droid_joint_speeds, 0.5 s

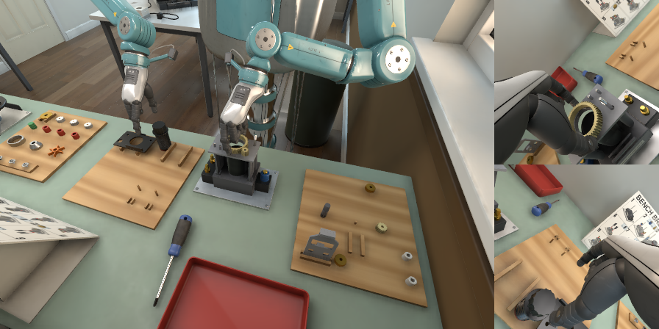R joints 63 44 -96 111 24 -56 70, 440 -139 144, 0 0 -100, 95 31 0, 57, tips 15 -2 124, 15 96 125, 6 44 74. L joints 28 32 -55 120 7 -88 62, 411 137 166, 0 0 -100, -100 -5 0, 37, tips 14 -11 124, 15 -82 126, 6 -44 66. Torso joints 429. Base. Camera 785 376 567, -59 -33 -74, -49 87 1

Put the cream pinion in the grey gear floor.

[0.00, 0.00, 0.00, 0.00, 0.00, 0.00, 0.00, 0.40, 0.000, 0.000, 0.000, 0.000, 0.000, 0.000, 0.000, 0.000, 0.000, 0.00, 0.00, 0.00, 0.00, 0.00, -0.01, 0.00, 0.57, 0.000, 0.004, 0.000, 0.000, -0.002, 0.000, 0.000, 0.001, 0.013, 0.000, 0.000, 0.000, 0.000]
